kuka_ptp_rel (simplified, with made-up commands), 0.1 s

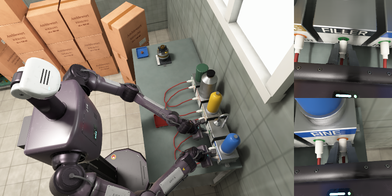R joints 51 22 -81 58 -15 -37 -91, 690 -124 56, 68 0 -74, 1 -100 1, 16. L joints 42 7 -62 51 -4 -45 -115, 685 32 57, 67 0 -74, -1 -100 0, 16. Torso joints 912. Base. Camera 409 -378 1198, -4 54 -84, 98 -13 -13

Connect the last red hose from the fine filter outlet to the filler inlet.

R: PTP_REL {A1 0.23, A2 -0.77, A3 0.09, A4 -1.48, A5 -0.15, A6 0.65, A7 -0.18}
R: GRIP(0.2)
L: PTP_REL {A1 1.00, A2 -1.22, A3 0.33, A4 -2.75, A5 -0.46, A6 1.16, A7 -0.14}
L: GRIP(0.0)
SET_base({forward -0.5, left 0.0, turn_left -0.01})
